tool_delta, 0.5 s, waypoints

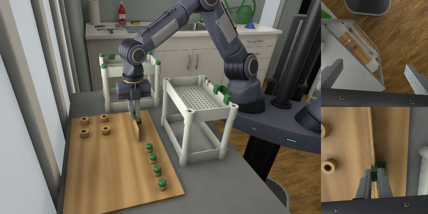R -78 424 650, 0 100 0, 96 0 29, 10. L 465 214 457, 0 100 0, 88 0 -48, 110. Base. Camera 506, 2 52 85, 100 -4 0

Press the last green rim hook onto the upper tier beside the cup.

R498511350500500500490 L500500500500500500500 B500500500
